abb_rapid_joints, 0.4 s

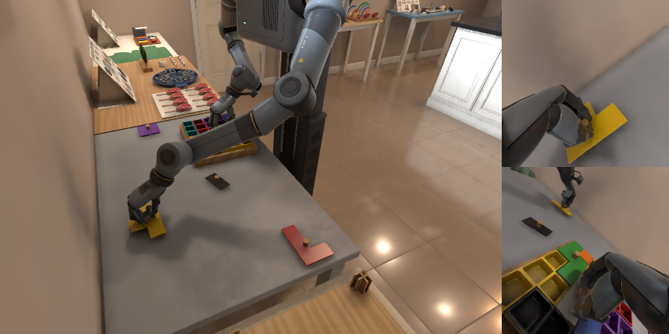R joints -25 47 -67 122 -49 -65 92, 224 -115 77, 4 0 -100, 99 -10 4, 38, tips 17 16 124, 26 71 124, 6 70 125, -13 40 67. L joints 39 27 -66 61 22 -34 51, 656 117 39, 0 -1 -100, -98 21 0, 6, tips 17 -35 123, 25 -58 124, 6 -58 124, -13 -41 61. Torso joints 888. Base. Camera 801 772 674, -50 -62 -61, -77 63 0
T_ROB_R: MoveAbsJ [-25.4,46.9,-67.3,122.0,-49.5,-64.9,92.4], vmax, fine, tool0;
T_ROB_R: g_MoveTo 38.3;
T_ROB_R: Set_thumb [17.0,15.7,123.8];
T_ROB_R: Set_index [25.7,70.7,124.4];
T_ROB_R: Set_middle [5.6,70.4,124.8];
T_ROB_R: Set_ring [-13.1,40.4,66.6];
T_ROB_L: MoveAbsJ [39.0,26.9,-65.9,60.5,22.0,-33.7,51.5], vmax, fine, tool0;
T_ROB_L: g_MoveTo 6.3;
T_ROB_L: Set_thumb [16.9,-35.2,122.8];
T_ROB_L: Set_index [24.5,-58.2,123.8];
T_ROB_L: Set_middle [5.6,-57.9,124.4];
T_ROB_L: Set_ring [-13.2,-40.6,61.5];
Set_torso [888.2];
Set_base [0.0,0.0,0.0];

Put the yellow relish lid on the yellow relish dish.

T_ROB_R: MoveAbsJ [-29.5,48.2,-65.6,128.3,-49.7,-72.0,95.5], vmax, fine, tool0;
T_ROB_R: g_MoveTo 31.4;
T_ROB_R: Set_thumb [17.0,22.7,123.8];
T_ROB_R: Set_index [25.7,70.2,124.4];
T_ROB_R: Set_middle [5.6,70.3,124.9];
T_ROB_R: Set_ring [-13.3,40.7,66.2];
T_ROB_L: MoveAbsJ [39.0,36.8,-66.0,78.9,24.2,-40.7,51.6], vmax, fine, tool0;
T_ROB_L: g_MoveTo 0.0;
T_ROB_L: Set_thumb [18.0,-48.5,118.5];
T_ROB_L: Set_index [23.6,-52.6,121.9];
T_ROB_L: Set_middle [5.6,-50.5,120.9];
T_ROB_L: Set_ring [-13.3,-41.6,57.6];
Set_base [0.0,0.1,0.0];
